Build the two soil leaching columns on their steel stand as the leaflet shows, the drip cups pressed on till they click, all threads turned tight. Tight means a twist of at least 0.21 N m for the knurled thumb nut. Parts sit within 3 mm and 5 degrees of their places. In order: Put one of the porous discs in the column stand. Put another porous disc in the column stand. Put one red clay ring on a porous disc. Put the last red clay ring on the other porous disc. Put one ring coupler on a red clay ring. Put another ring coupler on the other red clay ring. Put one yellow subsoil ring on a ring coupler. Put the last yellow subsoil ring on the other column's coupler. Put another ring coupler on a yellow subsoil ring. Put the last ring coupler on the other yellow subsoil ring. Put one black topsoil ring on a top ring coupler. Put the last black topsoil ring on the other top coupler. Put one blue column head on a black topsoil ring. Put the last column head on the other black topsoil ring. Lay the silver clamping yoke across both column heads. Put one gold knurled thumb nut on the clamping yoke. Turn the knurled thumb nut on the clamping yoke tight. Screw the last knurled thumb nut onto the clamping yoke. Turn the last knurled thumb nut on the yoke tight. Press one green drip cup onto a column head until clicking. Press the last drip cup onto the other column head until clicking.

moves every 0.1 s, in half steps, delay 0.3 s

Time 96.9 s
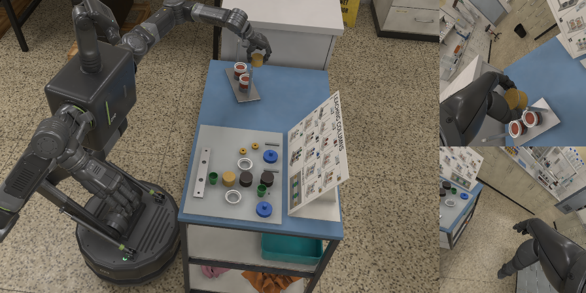C549 R441716389500600500595500468096t515488623i521606624m504606625r487607622l472604602e369724373 L548764599498599512402500482043t515483624i524424625m507425625r490457556l478459551e461730632

L469572585500494500500
L472584569
L481584548
L487574529
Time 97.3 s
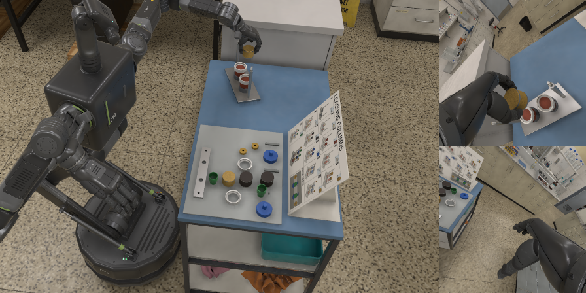C549 R441716389500600500595500468096t515488623i521606624m504606625r487607622l472604602e369723373 L541771621498599512403500478043t515483624i524424625m507425625r490457556l478459551e444720637

L494558515
L498542505
L500522500
hold
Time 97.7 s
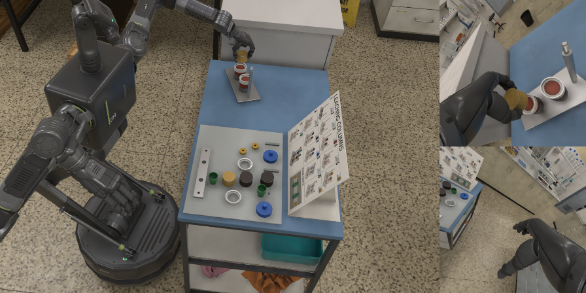C549 R441716389500600500595500468096t515488623i521606624m504606625r487607622l472604602e369723373 L536788632497599512403500476043t515483624i524424625m507425625r490457556l478459551e440717638

hold
hold
hold
Lt502485498m499508498
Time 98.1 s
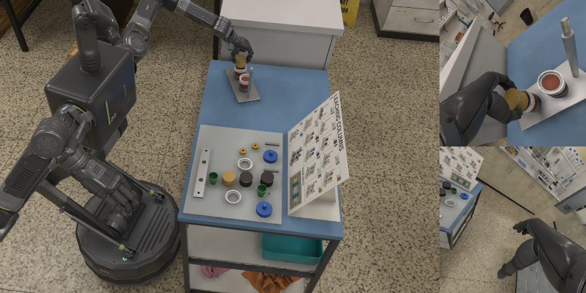C549 R441716389500600500595500468096t515488623i521606624m504606625r487607622l472604602e369723373 L535794633497599512403500476043t515483624i524424625m507425625r490457556l478459551e441717638

L504496495
hold
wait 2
L501500498
L503504499
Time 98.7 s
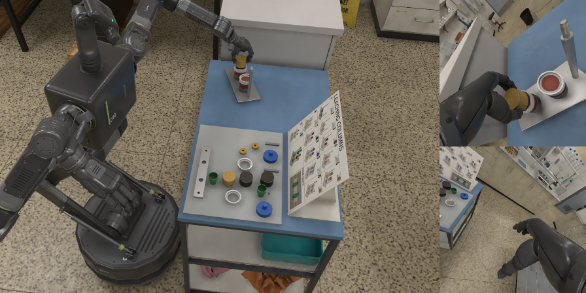C549 R441716389500600500595500468096t515488623i521606624m504606625r487607622l472604602e369723373 L536793632497599512403500476043t516483625i524424625m506425625r490457556l478459551e442717638

L503508499501500503500
L503510499
L501510498
L501508498
L501506498
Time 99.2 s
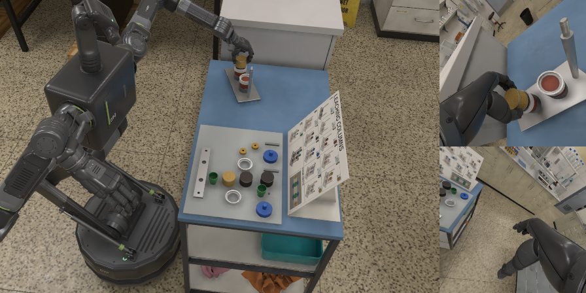C549 R441716389500600500595500468096t515488623i521606624m504606625r487607622l472604602e369723373 L536794632497599512403500476043t516483625i524424625m506425625r490457556l478459551e442718638

L501504498
L500504500
Lt500484497i498509499m500507498
hold
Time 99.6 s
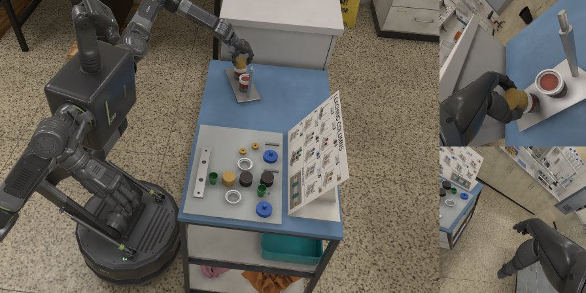C549 R441716389500600500595500468096t515488623i521606624m504606625r487607622l472604602e369723373 L536797632496599512403499476043t516483625i524424625m506425625r490457556l478459551e443718637

L501498498
hold
hold
hold
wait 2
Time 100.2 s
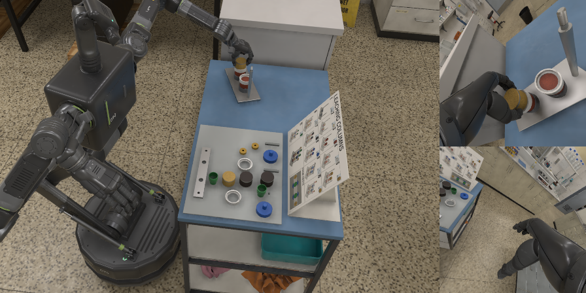C549 R441716389500600500595500468096t515488623i521606624m504606625r487607622l472604602e369723373 L536797632496599512403499476043t516483625i523424626m506425625r490457556l478459551e443719637

Lt500489498i500506499m500505499
Lt500497500i500502500m500501500
Lt500501500i500499500m500499500
Lt500501500i500498500m500499500
Lt500501500i500498500m500498500
Lt500502500i500498500m500497500
Lt500503500i500497500m500497500
Lm500497500
Lt500501500r500500503l500501501
Lr500501504l500502505
L501496498t500502500i500498500m500497500r500502507l500501504
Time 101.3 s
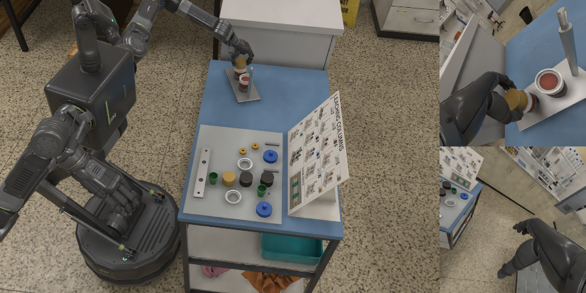C549 R441716389500600500595500468096t515488623i521606624m504606625r487607622l472604602e369723373 L536797632496599512403499476050t516487625i524421626m506421626r490457556l478459551e443718637

L501480498r500501504l501501506
L500462496r500500503
L491448481r500500502l501501504
L482450457t500501500i500498500m500498500r500500502l500500502
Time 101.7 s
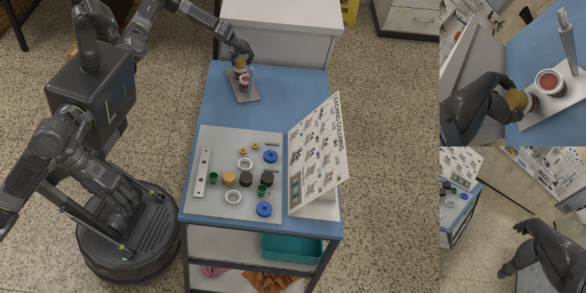C549 R441716389500600500595500468096t515488623i521606624m504606625r487607622l472604602e369723373 L536797632496599512403499476054t515488625i524419626m506419626r490458560l478460554e443718637

L469464425500506500500
L463482401500512500500r500501501
L462494387500518500500r500501501
L468500383499522502500
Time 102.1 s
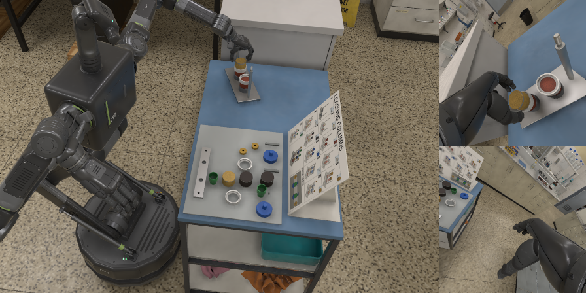C549 R441716389500600500595500468096t515488623i521606624m504606625r487607622l472604602e369723373 L534788629496599512403499476058t515490625i524417626m506417626r490459564l479461559e440716638

L475504382499524502500
L482508383499526502500
L486510382500526500500
L489508381498528499500
